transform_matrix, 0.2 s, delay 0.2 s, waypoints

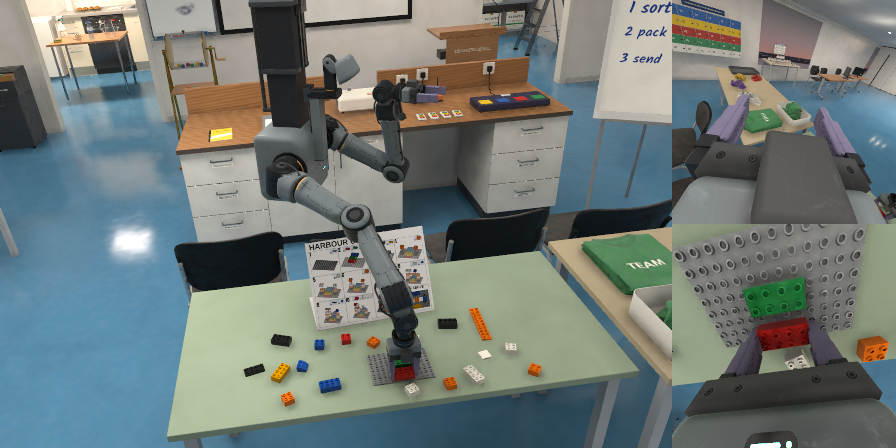R 522 -597 788, 0 0 -100, 92 40 0, 62. L 518 127 1422, 99 -15 2, -15 -99 3, 94. Base. Camera 734 -1808 2014, -27 83 -50, 96 28 -6
right matrix: -0.398 0.917 0.000 0.522 0.917 0.398 -0.002 -0.597 -0.002 -0.001 -1.000 0.788; gripper: 0.062
left matrix: -0.013 -0.154 0.988 0.518 0.030 -0.988 -0.154 0.127 0.999 0.028 0.018 1.422; gripper: 0.094
base: 0.000 0.000 0.000

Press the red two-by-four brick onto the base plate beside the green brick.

right matrix: -0.398 0.917 0.000 0.519 0.917 0.398 -0.001 -0.594 -0.001 0.000 -1.000 0.775; gripper: 0.052
left matrix: -0.012 -0.154 0.988 0.518 0.029 -0.988 -0.154 0.127 0.999 0.027 0.017 1.421
